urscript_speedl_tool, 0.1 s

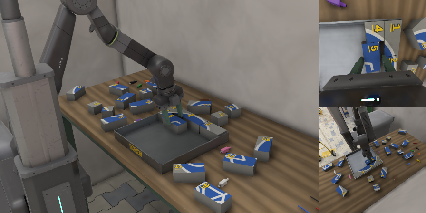R 10 651 1245, 16 98 12, 79 -20 58, 53. Camera 1555, -3 43 90, 100 7 0

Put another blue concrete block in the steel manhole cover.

speedl(in_tool([-0.011, 0.056, 0.013, 0.00, 0.00, 0.00]), a=5)
rq_move(132)
